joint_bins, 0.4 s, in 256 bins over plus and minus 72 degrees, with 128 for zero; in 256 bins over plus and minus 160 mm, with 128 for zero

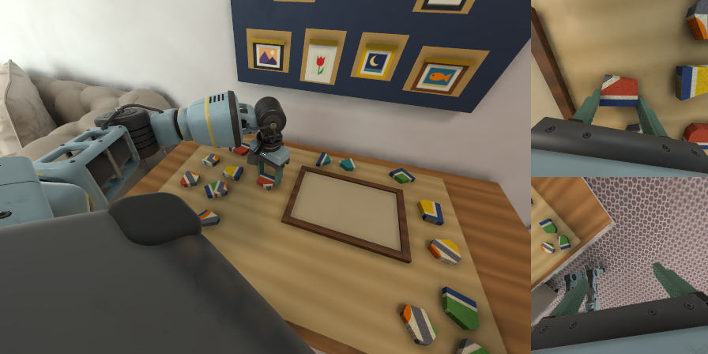R joints 39 122 11 108 126 -96 21, 376 -446 333, 0 0 -100, 0 -100 0, 110. L joints 98 57 -70 97 -103 91 -142, 531 350 25, 1 0 -100, -1 100 0, 61. Torso joints 336. Base. Head 43 46. Camera 196 55 478, 51 48 -71, 68 -73 0

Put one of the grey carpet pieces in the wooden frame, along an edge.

128 128 128 128 128 128 128 255 129 129 129 129 129 129 128 131 128 128 128 128 128 128
